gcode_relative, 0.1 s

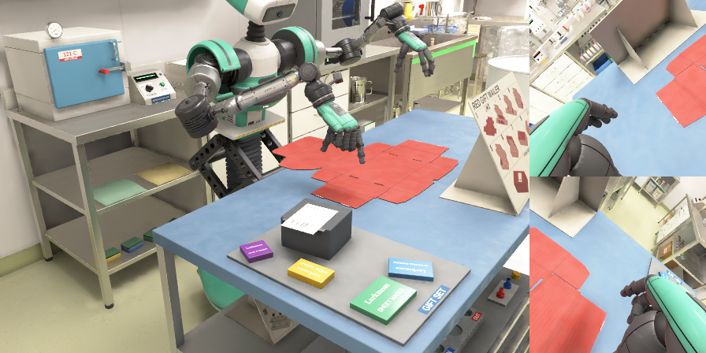R 602 -251 979, -5 1 -100, 100 1 -5, 72, tips 15 -12 123, 15 105 124, 6 43 74, -10 40 66, -21 39 60. L 460 380 1072, 0 0 -100, -100 0 0, 96, tips 15 12 123, 21 -106 124, 4 -106 125, -13 -107 122, -28 -104 102. Base. Camera 1266 -1239 1424, -64 66 -39, 73 68 -3

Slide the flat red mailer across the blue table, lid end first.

T1 G91 G1 X0.5 Y-0.2 Z-3.7
T2 G91 G1 X4.8 Y-4.5 Z-4.8
